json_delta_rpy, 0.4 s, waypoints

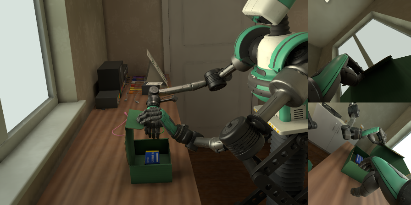R 485 -160 831, 2 37 -93, 5 93 37, 73, tips 15 2 124, 21 90 125, 4 91 126, -12 91 121, -27 90 108. L 546 11 972, 100 -3 -6, -6 -1 -100, 0, tips 15 -37 124, 21 -50 125, 4 -50 125, -12 -50 122, -27 -49 109. Base. Camera 495 1090 1371, 0 -96 -30, -100 2 -5

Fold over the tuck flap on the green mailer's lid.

{"right": {"position": {"x": -0.2, "y": -0.4, "z": -6.4}, "rotation": {"roll": -1.1, "pitch": 0.7, "yaw": 0.2}, "grip": 0.73, "thumb": {"thumb_x": 0.1, "thumb_y": 0.1, "thumb_z": 0.0}, "index": {"index_x": 0.1, "index_y": 0.1, "index_z": 0.0}, "middle": {"middle_x": 1.0, "middle_y": -7.0, "middle_z": 0.0}, "little": {"little_x": 0.0, "little_y": 0.1, "little_z": 0.0}}, "left": {"position": {"x": -9.4, "y": 0.9, "z": -28.7}, "rotation": {"roll": 0.1, "pitch": 3.3, "yaw": -0.1}, "thumb": {"thumb_x": -0.1, "thumb_y": 1.1, "thumb_z": 0.1}, "index": {"index_x": -0.4, "index_y": -1.6, "index_z": 0.2}, "middle": {"middle_x": 0.1, "middle_y": -1.9, "middle_z": -0.1}, "ring": {"ring_x": 0.0, "ring_y": -1.1, "ring_z": 0.0}, "little": {"little_x": -0.1, "little_y": -1.1, "little_z": 0.0}}, "base": {"forward": 0.0, "left": -0.2, "turn_left": 0.0}}
